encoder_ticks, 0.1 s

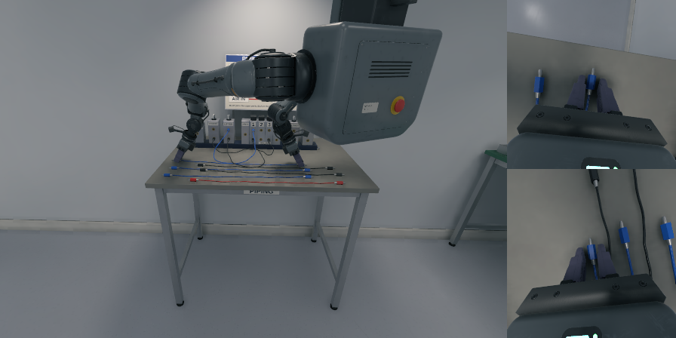R joints 97 -7 -136 88 -70 23 115, 379 -111 17, -22 -45 -87, -89 45 0, 25. L joints 82 30 -116 50 -62 -17 0, 647 447 17, 21 45 -87, 90 -43 0, 25. Torso joints 618. Base. Camera -524 539 504, 82 -36 -44, -39 -92 2
3148,1966,499,3052,1249,2306,3362,25,2985,2387,726,2620,1341,1859,2043,25,618,0,0,2048

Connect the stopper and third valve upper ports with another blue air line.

3146,1963,499,3051,1248,2306,3363,0,2984,2386,726,2618,1342,1859,2044,0,618,0,0,2048
